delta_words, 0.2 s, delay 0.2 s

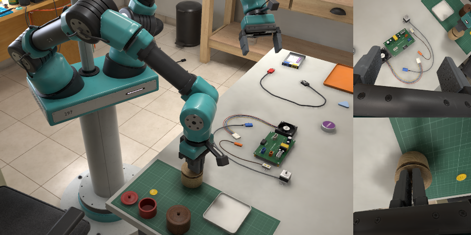R 59 770 775, 0 100 0, -64 0 -77, 6. L 267 535 1051, 12 65 -75, -99 1 -14, 94. Camera 1642, 0 61 79, 100 -1 0

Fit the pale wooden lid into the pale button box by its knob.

R down 11 close 6
